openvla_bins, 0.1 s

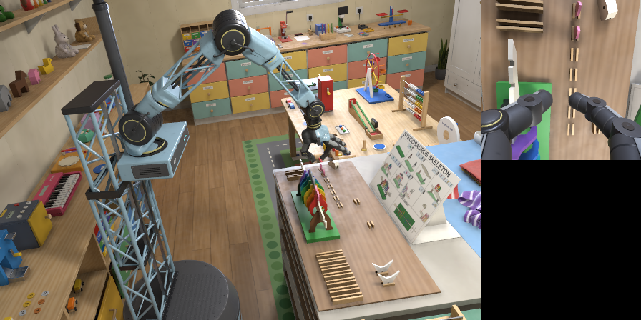R 344 -14 1760, 22 72 65, 97 -24 -6, 19, tips 0 -23 176, 30 123 158, 0 20 178, -30 124 157. Camera 1071, -12 -87 -48

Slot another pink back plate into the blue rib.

135 127 146 128 127 128 33 128 128 128 128 128 128 128 128 128 128 128 128
